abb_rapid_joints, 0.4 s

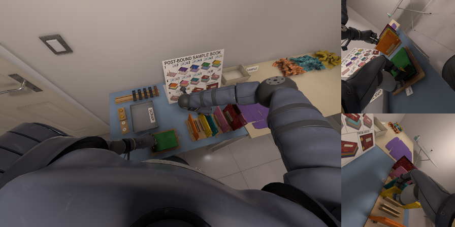R joints 77 6 -122 87 59 -99 153, 473 -102 106, -1 -17 -99, 47 -87 14, 16, tips 15 31 124, 23 62 125, 6 62 125, -10 40 66, -21 39 59. L joints -21 59 -49 121 -16 -14 26, 234 155 39, 26 -10 -96, -46 86 -22, 10, tips 15 -29 124, 15 -64 125, 7 -44 67, -10 -42 59, -22 -41 53. Torso joints 845. Base. Head 13 63. Camera 112 15 736, 44 11 -89, 23 -97 0
T_ROB_R: MoveAbsJ [76.8,5.6,-122.3,86.8,59.5,-99.2,152.9], vmax, fine, tool0;
T_ROB_R: g_MoveTo 16.3;
T_ROB_R: Set_thumb [14.7,31.2,124.4];
T_ROB_R: Set_index [23.5,62.4,125.2];
T_ROB_R: Set_middle [6.5,62.4,125.4];
T_ROB_R: Set_ring [-9.7,40.2,65.9];
T_ROB_R: Set_little [-21.2,39.2,59.4];
T_ROB_L: MoveAbsJ [-21.1,59.2,-48.7,120.8,-16.2,-13.7,25.6], vmax, fine, tool0;
T_ROB_L: g_MoveTo 9.7;
T_ROB_L: Set_thumb [15.0,-29.1,124.5];
T_ROB_L: Set_index [15.1,-63.9,125.3];
T_ROB_L: Set_middle [6.8,-43.8,66.9];
T_ROB_L: Set_ring [-10.0,-41.9,58.7];
T_ROB_L: Set_little [-21.8,-41.1,53.1];
Set_torso [844.8];
Set_base [0.0,0.0,0.0];
Set_head [13.4,63.0];

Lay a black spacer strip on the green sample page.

T_ROB_R: g_MoveTo 16.8;
T_ROB_R: Set_thumb [14.7,31.3,124.7];
T_ROB_R: Set_index [23.0,61.9,124.9];
T_ROB_R: Set_middle [6.5,62.3,125.3];
T_ROB_R: Set_ring [-9.7,40.1,65.1];
T_ROB_R: Set_little [-21.0,39.2,59.5];
T_ROB_L: MoveAbsJ [-20.9,59.2,-48.9,120.8,-16.1,-13.9,25.5], vmax, fine, tool0;
T_ROB_L: g_MoveTo 12.6;
T_ROB_L: Set_thumb [15.0,-26.7,124.5];
T_ROB_L: Set_index [15.2,-66.3,125.4];
T_ROB_L: Set_middle [6.7,-43.7,67.1];
T_ROB_L: Set_ring [-10.0,-42.0,58.6];
T_ROB_L: Set_little [-21.5,-41.1,53.0];
Set_base [0.1,0.0,0.0];
